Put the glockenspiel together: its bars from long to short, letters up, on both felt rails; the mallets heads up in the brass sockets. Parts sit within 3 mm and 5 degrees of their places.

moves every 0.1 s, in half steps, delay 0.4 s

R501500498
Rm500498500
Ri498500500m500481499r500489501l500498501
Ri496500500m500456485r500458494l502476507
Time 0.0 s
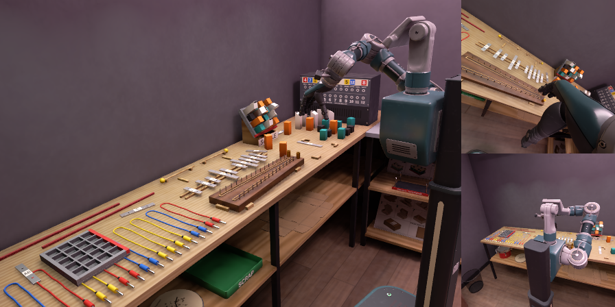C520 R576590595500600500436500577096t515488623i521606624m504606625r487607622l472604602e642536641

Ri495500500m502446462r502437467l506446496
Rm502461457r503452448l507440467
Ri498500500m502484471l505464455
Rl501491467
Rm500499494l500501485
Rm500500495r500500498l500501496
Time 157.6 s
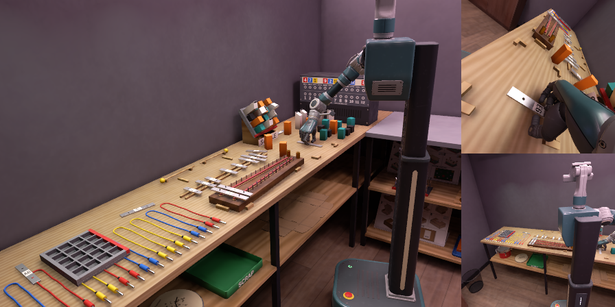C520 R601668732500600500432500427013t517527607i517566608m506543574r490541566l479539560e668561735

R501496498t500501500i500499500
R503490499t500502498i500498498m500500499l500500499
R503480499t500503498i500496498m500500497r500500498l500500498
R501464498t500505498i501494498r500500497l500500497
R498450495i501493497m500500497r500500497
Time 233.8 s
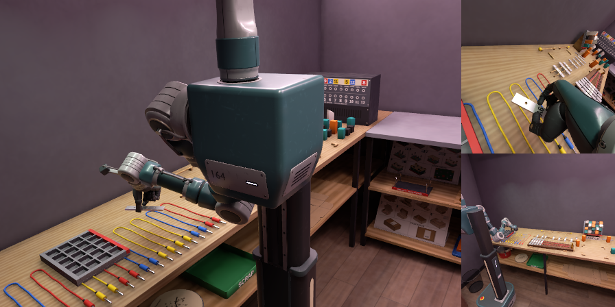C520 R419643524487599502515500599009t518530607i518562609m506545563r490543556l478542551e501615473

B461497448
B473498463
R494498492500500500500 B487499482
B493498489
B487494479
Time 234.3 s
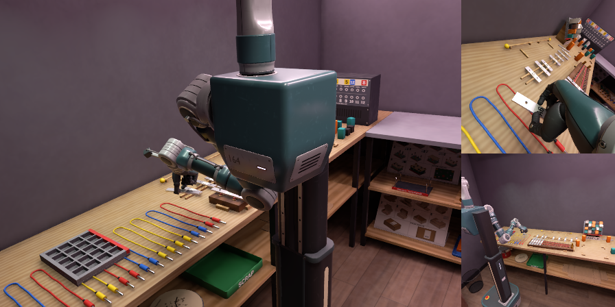C520 R455644560487599504535501594009t518530607i518562609m506545563r490543556l478542551e525615493

B473489459
B460486443
B454484437
B455484438
B462487447
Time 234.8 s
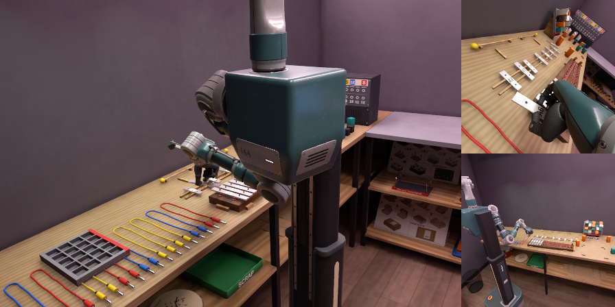C520 R469643571488599505543501590009t518530607i518562609m506545563r490543556l478542551e534615500

B474491463
R493496491 B488496482
hold
hold
hold
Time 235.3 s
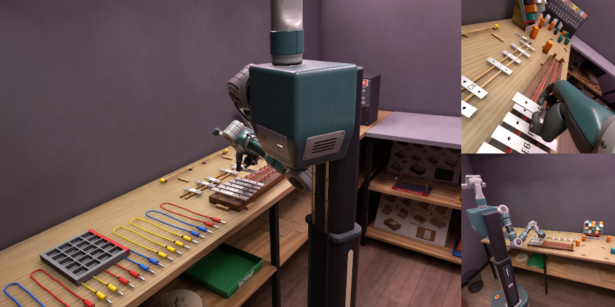C520 R512644601488599507561502580009t518530607i518562609m506545563r490543556l478542551e558615515

hold
hold
hold
hold
hold
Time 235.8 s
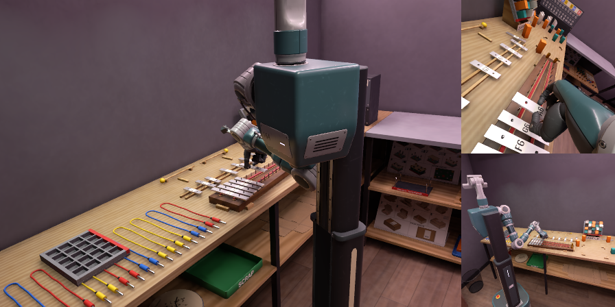C520 R514643601489599507562501579009t518530607i518562609m506545563r490543556l478542551e558615516

R499502497e504496506
R499508497e510492508
R499516497e514490509
R497520497e512492507
R497516497e512490508
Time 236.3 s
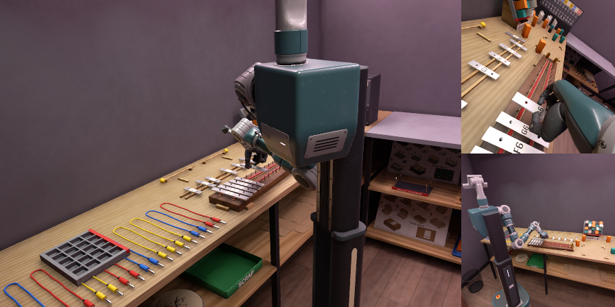C520 R515644601489599507562501579009t518530607i518562609m506545563r490543556l478542551e559615516

R497510497500498500500e513490511
R499504497e512488513
Re512488513
hold
hold
